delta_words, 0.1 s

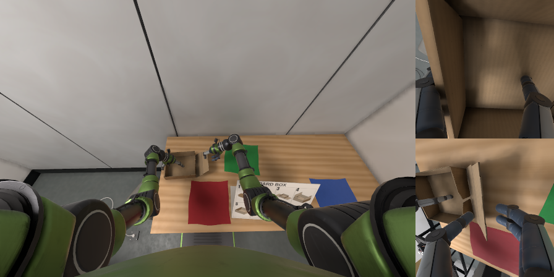R 11 863 427, -39 92 -3, 92 39 8, 39, tips 0 -29 145, 12 28 146, -12 28 146. L -260 965 405, 2 100 0, 100 -2 8, 126, tips 0 75 146, 12 -74 147, -12 -74 147. Base. Camera 979, 0 83 56, 100 0 0

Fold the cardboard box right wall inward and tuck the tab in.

R right 1 down 12 away 1 tipleft 1 open 1t500499500i500500500m500500500 L left 1 down 10 near 2 tipaway 0 close 9t500487505i500506502m500505502 B500500500
